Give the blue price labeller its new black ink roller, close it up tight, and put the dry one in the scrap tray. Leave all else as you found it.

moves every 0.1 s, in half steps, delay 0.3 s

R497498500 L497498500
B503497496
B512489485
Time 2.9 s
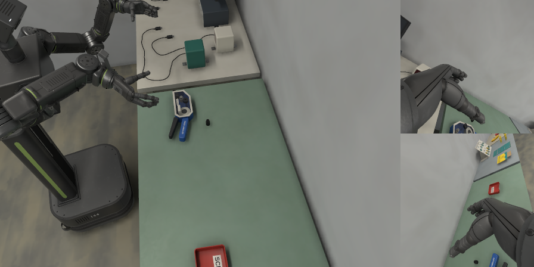C554 R451678426589525538530531410081t513490603i518589604m503590605r489590602l476588586e357655375 L429689539544511411410505456081t513510603i518411604m503411605r489410602l476412586e346748576

B524478471
B533468459
B539462451
B540461449
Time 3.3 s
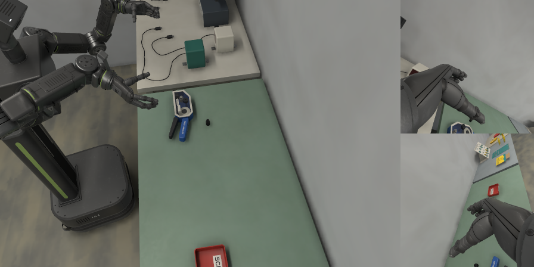C554 R453677419591524534526531408081t513490603i518589604m503590605r489590602l476588586e360655370 L436688533541511409409505460081t513510603i518411604m503411605r489410602l476412586e357748572

B538464452
L490496503 B531470461
B521480473
B509491488
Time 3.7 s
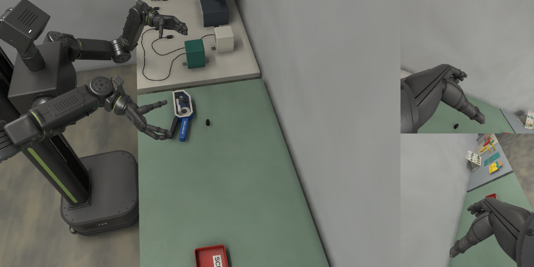C554 R467679386594525521513531406081t513490603i518589604m503590605r489590602l476588586e365655354 L467689502527512404404504474081t513510603i518411604m503411605r489410602l476412586e392748554

hold
hold
hold
hold
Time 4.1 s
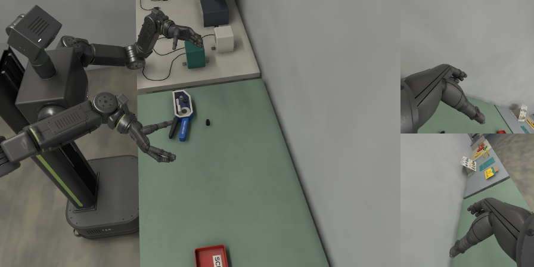C554 R469678376595525516508531405081t513490603i518589604m503590605r489590602l476588586e365655348 L475688491522511403402505478081t513510603i518411604m503411605r489410602l476412586e403748547

hold
hold
hold
hold
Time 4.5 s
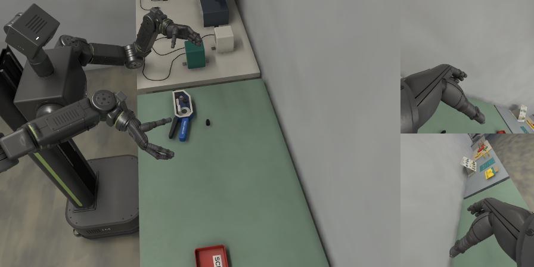C554 R469679376595525516508531405081t513490603i518589604m503590605r489590602l476588586e366655348 L475689491522511403403505478081t513510603i518411604m503411605r489410602l476412586e403748547

hold
hold
hold
Lr500506501l500501500
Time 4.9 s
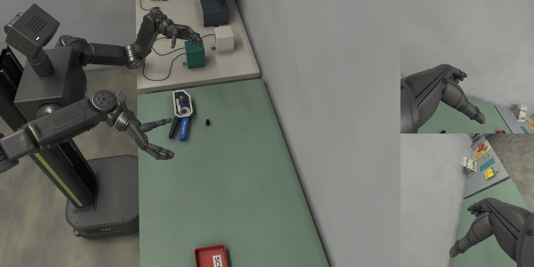C554 R469678376595525516508531405081t513490603i518589604m503590605r489590602l476588586e366655348 L474689491522511403403505478081t513510603i518411604m503411605r489410602l476412586e403748547

Li501500500m501500500r500528499l501515506
Li502500500r501552479l504541500
Lm502500500r502547457l506552478
Lr500525460l504535462
Lr501504476l501512467
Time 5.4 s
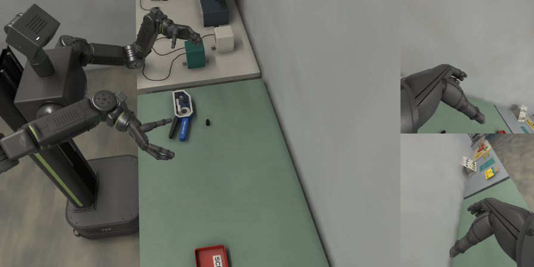C554 R469678376595525516508531405081t513490603i518589604m503590605r489590602l476588586e366655348 L474689491522511403403505478081t513510603i519411604m504411605r491442599l478432592e403748547

Lr501500494l500501486
Lr501500498
Lr500499498l501500497
Rr500495501l500499500
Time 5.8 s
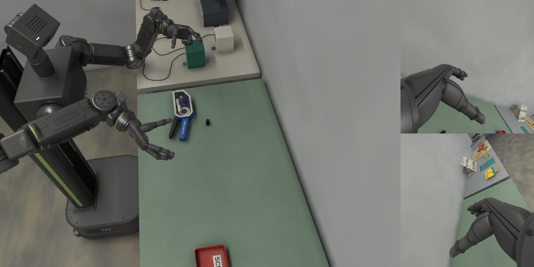C554 R469678376595525516508531405081t513490603i518589604m503590605r489590602l476588586e366655348 L474689491522511403403505478081t513511603i520411604m505411605r491467558l482467554e403748547

Ri501500500m501500500r500472498l501485506 Lr500500499l501500498
Ri502500500m502500500r501448478l504459500 Lr500500499l500500499
Rr502455460l506448478
Rr500476459l504465462
Rr501494478l501488469
